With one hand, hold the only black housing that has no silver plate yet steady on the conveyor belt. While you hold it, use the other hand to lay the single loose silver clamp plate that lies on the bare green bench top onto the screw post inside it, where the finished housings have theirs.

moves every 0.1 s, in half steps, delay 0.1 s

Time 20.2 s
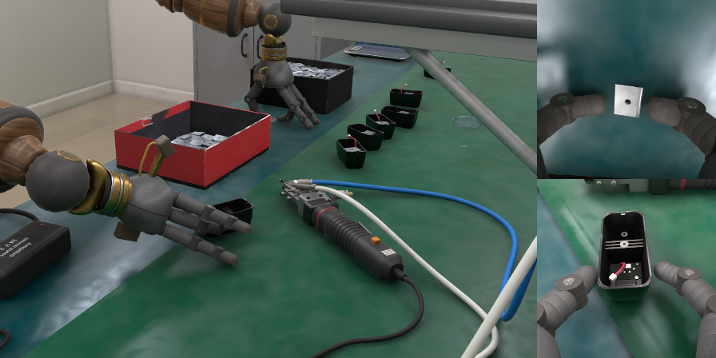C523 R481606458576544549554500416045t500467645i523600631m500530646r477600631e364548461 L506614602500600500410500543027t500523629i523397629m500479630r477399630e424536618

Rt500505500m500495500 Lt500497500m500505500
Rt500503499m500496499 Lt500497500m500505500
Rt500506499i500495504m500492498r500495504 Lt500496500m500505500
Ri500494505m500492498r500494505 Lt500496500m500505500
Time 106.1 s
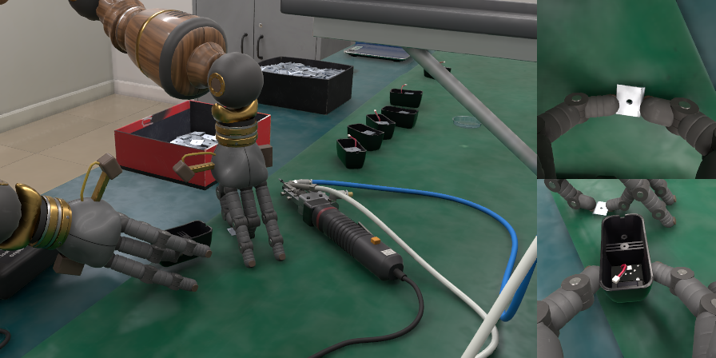C523 R468602431572544554560500420034t500473644i523578645m500525647r477578645e355562445 L492613460503600498458503591015t500519629i523404635m500487630r477405636e430533518

L496504504i500507505
hold
hold
L496496504
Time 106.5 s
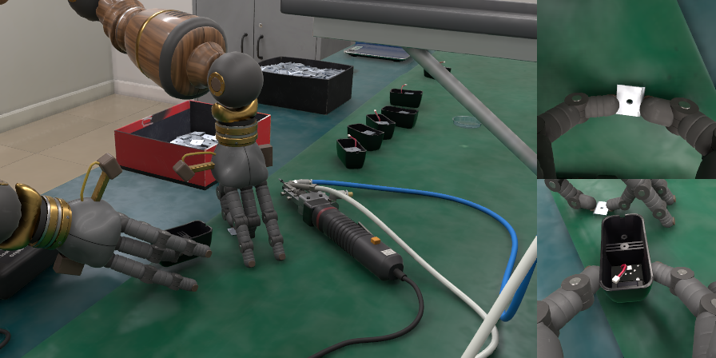C523 R468602431572544554560500420034t500473644i523578645m500525647r477578645e355562445 L492613460503600498458503591015t500519629i523406636m500487630r477406636e430533518

L496490504
L496484504
L496480502
L498476500500494500500
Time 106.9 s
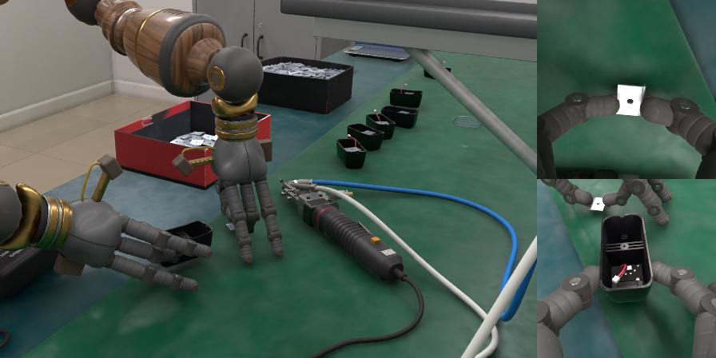C523 R468602431572544554560500420034t500473644i523578645m500525647r477578645e355562445 L492610461502600499458502591015t500519629i523411640m500487630r477409638e429536519

L500474500500488500500
L500470500500486500500
L500464500500482500500
L498466498500476500500
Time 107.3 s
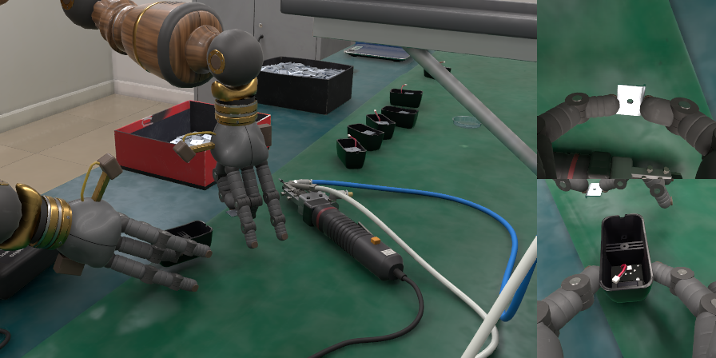C523 R468602431572544554560500420034t500473644i523578645m500525647r477578645e355562445 L492604460503600499448502586015t500519629i523411640m500487630r477409638e427537519

L498468498500470498500
L498474498500468498500
L498482496500466500500
L498488496500466500500
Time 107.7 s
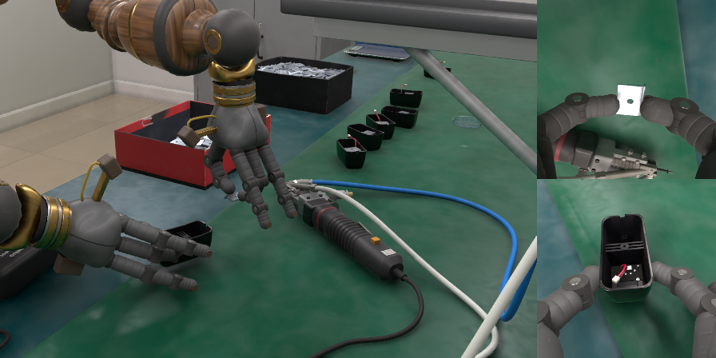C523 R468602431572544554560500420034t500473644i523578645m500525647r477578645e355562445 L491598460504600499429503571015t500519629i523411640m500487630r477409639e426537518

L498490496498466498500
L498492496498466498500
L498494496500466500500
L498494496500466500500
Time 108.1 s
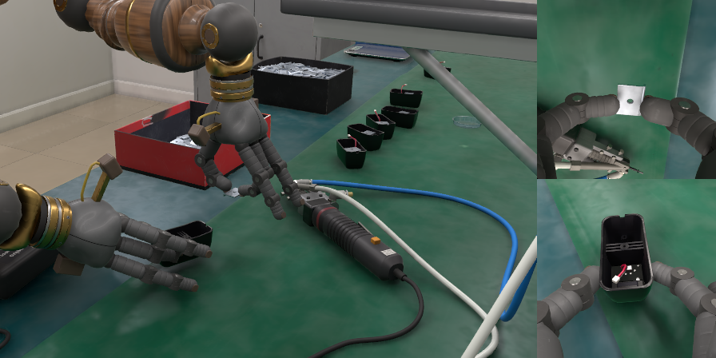C523 R468602431572544554560500420034t500473644i523578645m500525647r477578645e355562445 L491597459504600500413504550015t500519629i523411640m500487630r477409639e425537517

L497494494498466498500
R505500508500502500500 L495496494498466498500
R509498515500504500500 L496498496500466500500
R516498525500506500500 L498498498500466500500
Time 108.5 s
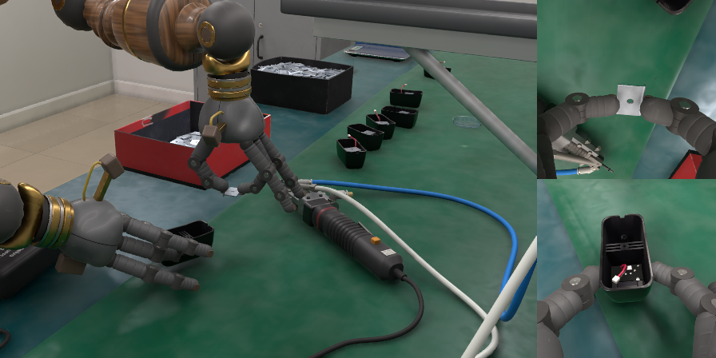C523 R469602433572544553559500419034t500473644i523578645m500525647r477578645e355563447 L490596458505600500403505525015t500519629i523411640m500487630r477409639e425537517

R523500532500508500500 L500496496498466498500t500496498i500502501m500504499
R526500540500508500500 L498498496498466498500
R528498544500508498500 L498500498500466498500
R530500544500510500500 L498500498500466498500t500496498i500502501m500506497
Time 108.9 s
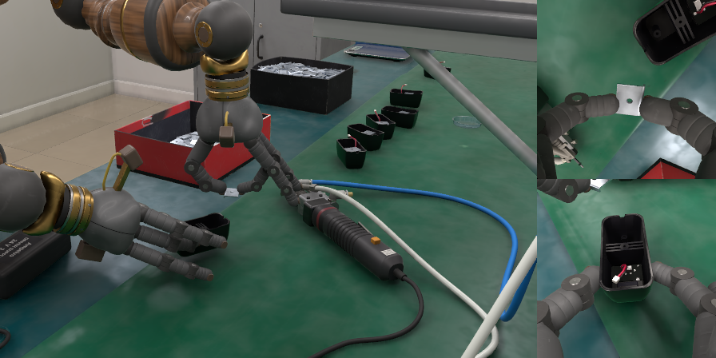C523 R475602441576543549554500416034t500473644i523578645m500525647r477578645e357564454 L490596457506600501400506499015t500519629i523413641m500487631r477409639e424536516

R530500544500510500500 L498498496498466500500
R525500536500508500500 L498500496498466500500
R518502526500506500500 L498500496500466498500t500496498i500502501
R510506517 L498500496500470498500
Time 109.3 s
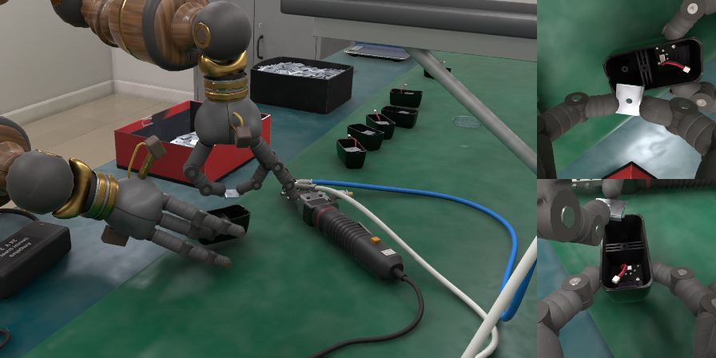C523 R481603449578544544549500413034t500473644i523578645m500525647r477578645e359564461 L490596456506600502404507473014t500519629i523415642m500487631r477409639e425535515

R505510510 L498498496498474500500
R502510504 L498500498500478500500i500502501
R500506500 L500500500500482500500
R500504500 L500498498500486498500
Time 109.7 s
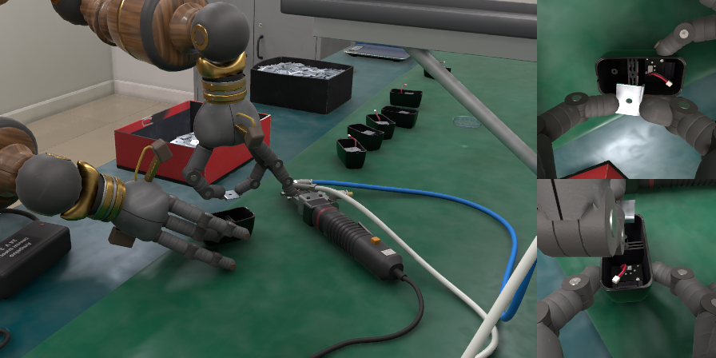C523 R481605450578544544549500413034t500473644i523578645m500525647r477578645e360564462 L489596456506600503410507456014t500519629i523416643m500487631r477409639e425534515

R500504500 L498498498500490498500
L498498500500494500500
R498500500
hold
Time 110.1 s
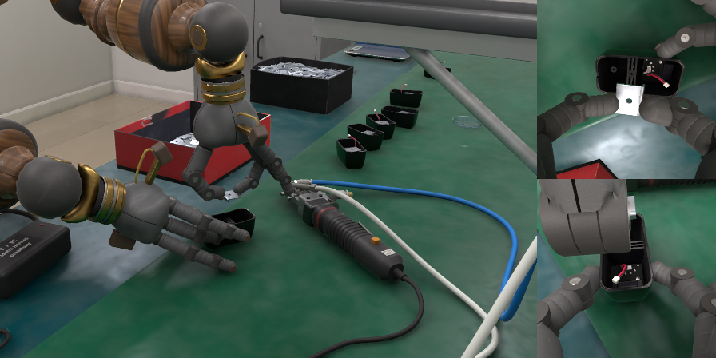C523 R481605450578544544549500413034t500473644i523578645m500525647r477578645e360564461 L489596456507600503413507452014t500519629i523417643m500487631r477409639e425534514

L500500500
hold
Rt500509498m500485496
Rt500503499m500495499
Rt500499500m500501500
Rt500498500m500502500
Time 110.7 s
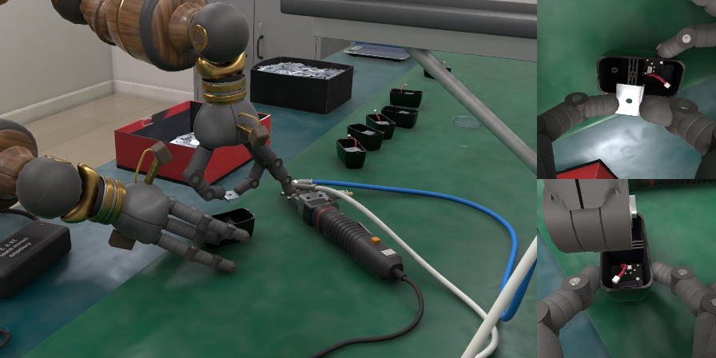C523 R481606450578544544549500413036t500472644i523578645m500526647r477578645e360564461 L489596456507600503413507452014t500519629i523417643m500487631r477409639e425534514

Rt500497500m500503500
hold
hold
Rt500499500
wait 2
Rt500501500i500524484m500497499r500524484 L500506498
Rt500504500i500522486m500491498r500522486 L500514498502498500500
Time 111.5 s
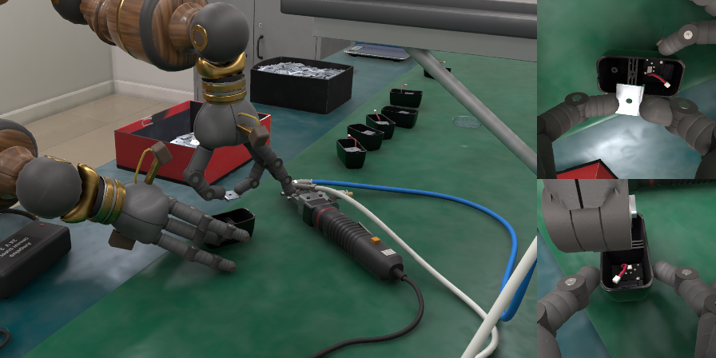C523 R481605450578544544549500413041t500470644i523581644m500528647r477581644e360564461 L489597455507600503413507452014t500519629i523417643m500487631r477409639e425534514

Rt500508498i500513492m500486496r500513492 L502520498502496498500
Rt500509498i500495504m500486496r500495503 L502522496502496498500
Rt500505499i500494505m500494499r500493505 L500522498
Rt500503500i500493505m500496500r500494504 L500518500
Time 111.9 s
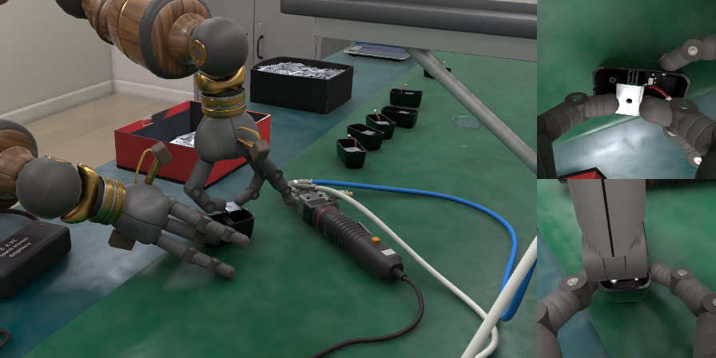C523 R481606450578544544549500413035t500472644i523592638m500524646r477591637e360564461 L490601455507600505414509450014t500519629i523417643m500487631r477409639e427531514

Ri500499500m500497500r500496503 L500516500
Rt500502500i500503498r500499501 L500514500
Rt500501500i500503498m500497499r500502499 L500510500
Ri500502498m500498500r500505497 L500506500
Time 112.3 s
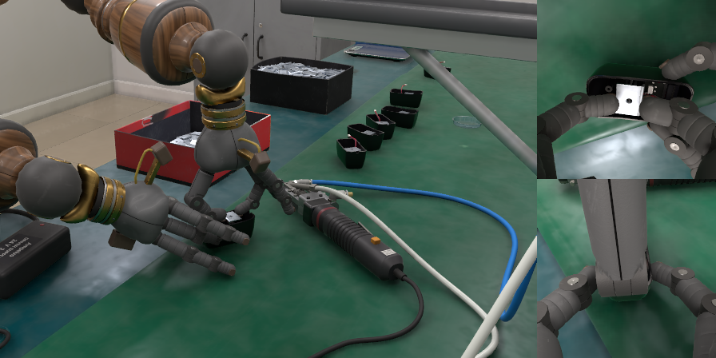C523 R481606450578544544549500413036t500471645i523593637m500525646r477589639e360564461 L490605455507600505414509450014t500519629i523417643m500487631r477409639e428530513

Ri500504497m500499500r500506496 L500504500
Rt500501500i500504497r500506496 L500504500
Ri500505496r500505496
Ri500503497r500504497
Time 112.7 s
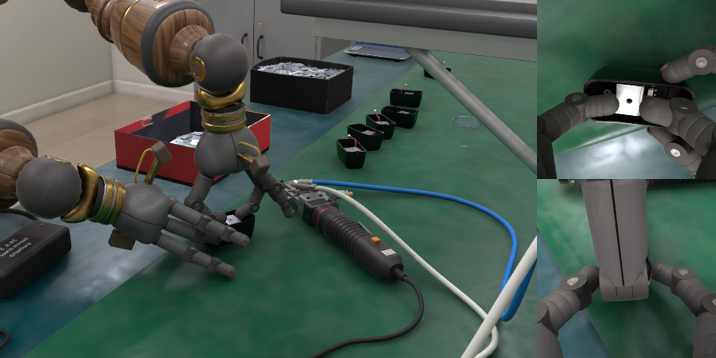C523 R481605450578544544549500413037t500471645i523596635m500526647r477596635e360564461 L490605455507600505414509450014t500519629i523417643m500487631r477409639e428529513

Rt500501500m500499500r500503497
Ri500503498r500503498
Rt500501500 Lt500497499i500501500m500505497
Ri500501499r500502498 L498500502502500498500t500499500m500502499
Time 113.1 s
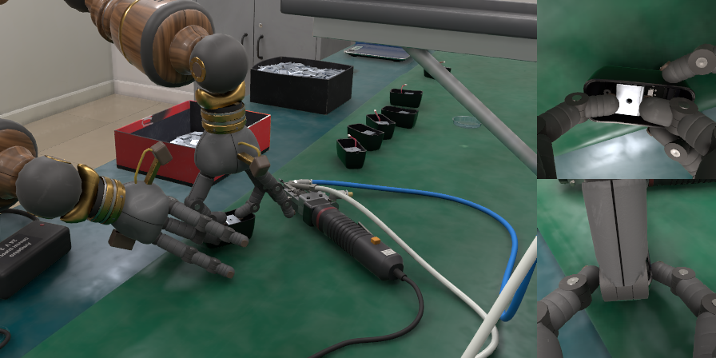C523 R481605450578544544549500413037t500471645i523600631m500526647r477600632e360564461 L490605455507600505414509450014t500519629i523417643m500487631r477409639e428529513

Rt500500499i500501499r500501499 L500498502503500494500t500501500i500499500m500499500
Rt500500499r500501499 Lt500502500i500499500m500498500
hold
Rt500500501 Lt500500499i500493496m500497500r500496497
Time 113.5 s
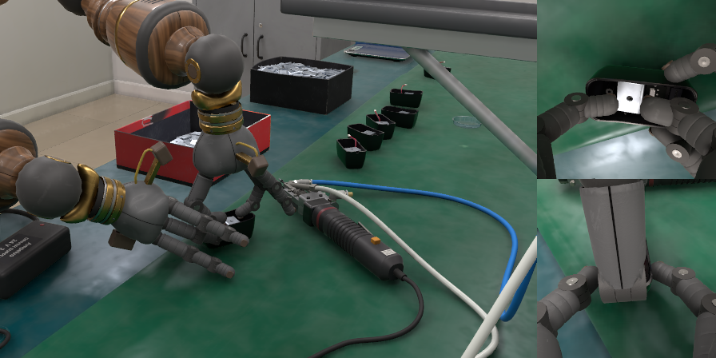C523 R481606450578544544549500413038t500470644i523598633m500526647r477599633e360564461 L490605455510599506414512450017t500520629i523417643m500486631r477409639e427530513

Rt500501500m500498499 Lt500499500i500492495r500495496
Rt500502500i500502498m500497499r500501499 Lt500498500m500498500
Ri500501499 Li500496497
Rm500498500 L498498500i500495496r500497497
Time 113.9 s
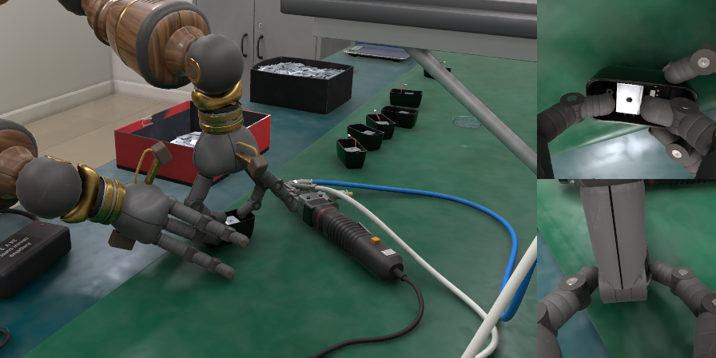C523 R481606450578544544549500413037t500471645i523598633m500525647r477598633e360564461 L490605455510599506414512450018t500519629i523409638m500483631r477404635e427530513

Rm500499500 L498496500i500493495r500496497
L500492500i500492494r500495496
Rt500501500i500503497 L500488500i500493494r500495496
L500486500i500495496
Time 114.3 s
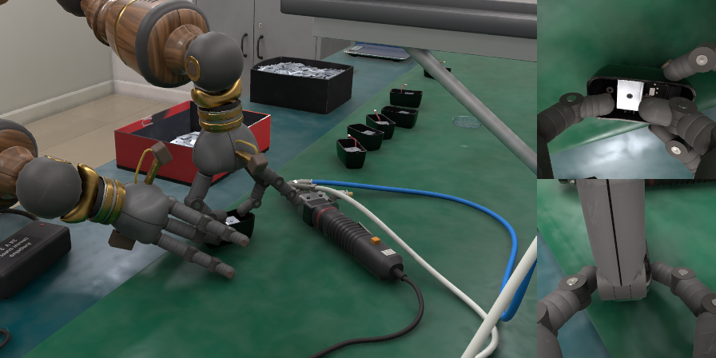C523 R481606450578544544549500413037t500471645i523597634m500526647r477598634e360564461 L490604455510599506414512450018t500518629i523402633m500483631r477400631e426531513

Ri500504497r500503497 L498482500i500496497r500498498
Rm500499500 L498478500500500502500
Rr500504497 L500472502498500504500r500498498
L502466502496500504500r500497497
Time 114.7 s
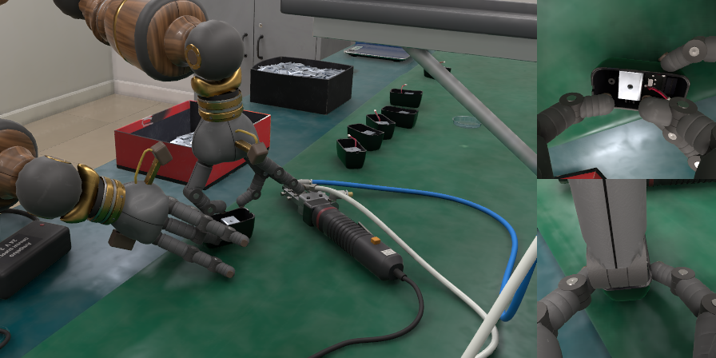C523 R481606450578544544549500413037t500471645i523599633m500526647r477597634e360564461 L490599455509599505414510450018t500518629i523397629m500483631r477400631e426532513

L500468502494500505500
Ri500502498 L500474502496500504500
L500486500498500504500
hold
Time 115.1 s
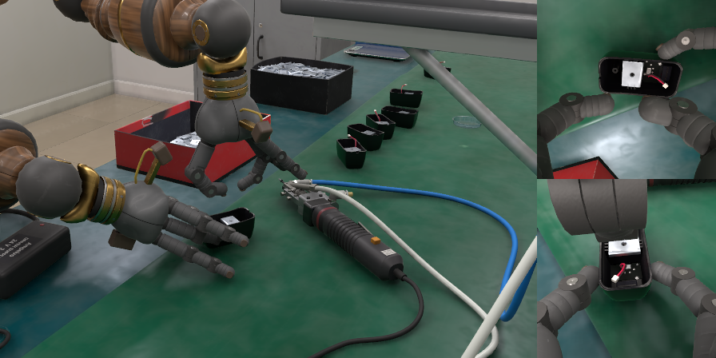C523 R481606450578544544549500413037t500471645i523599633m500526647r477600632e360564461 L490594455506600503414506450018t500518629i523397629m500483631r477400631e426533514

Rr500502498
Ri500503497
Ri500503498m500499500
Rt500501500i500501499m500499500r500501499
Rt500499500i500501500m500501500r500501499
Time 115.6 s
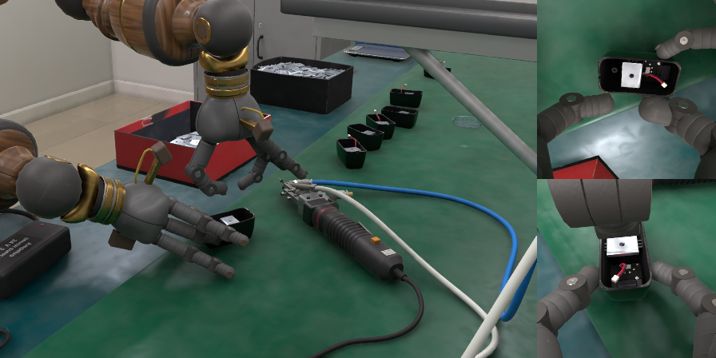C523 R481606450578544544549500413038t500471645i523599632m500526647r477599633e360564461 L490594455505600503414506450018t500518629i523397629m500483631r477400631e426532514

Rt500497500m500502500r500501499
Rt500496500m500504500
Rt500495500m500506500
Rt500493500i500502498m500509500r500504497
